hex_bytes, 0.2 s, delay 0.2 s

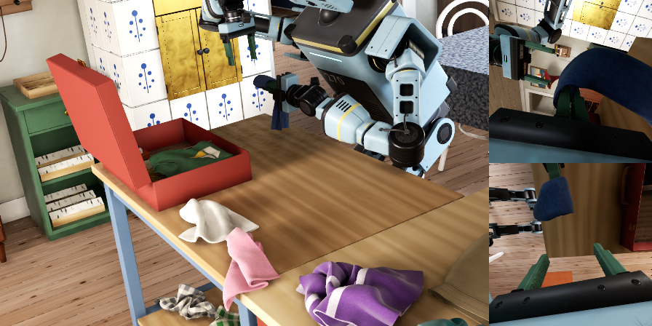R -69 547 2223, 6 99 -8, -78 0 -63, 80. L -1 620 2137, -63 -7 78, -5 100 5, 4. Base. Camera 791, -4 38 93, 99 11 0

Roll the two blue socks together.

800800800800800800460800800800800800800FFD800800800
